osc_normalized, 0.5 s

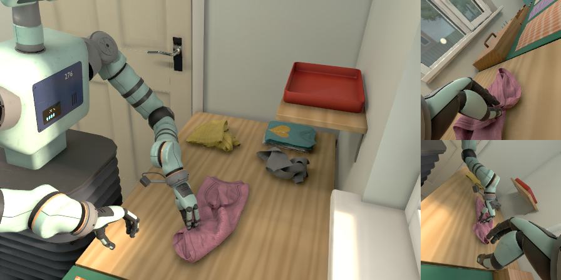R 383 -223 137, 16 11 -98, 47 87 18, 33, tips 12 17 104, 18 63 105, 3 63 105. L 473 -36 30, 17 -12 -98, -80 56 -21, 1, tips 13 -29 106, 19 -42 105, 3 -42 107. Base. Camera 719 -689 723, -24 82 -52, 95 30 2

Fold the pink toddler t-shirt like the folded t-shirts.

[0.000, 0.000, 0.000, 0.000, 0.000, 0.000, 0.17, 0.000, 0.000, 0.000, 0.000, 0.000, 0.000, 0.000, 0.000, 0.000, 0.052, -0.066, 0.227, -0.030, -0.037, -0.001, 1.00, 0.018, -0.125, -0.065, -0.013, 0.084, -0.042, 0.005, 0.036, -0.027, 0.000, 0.000, 0.000]
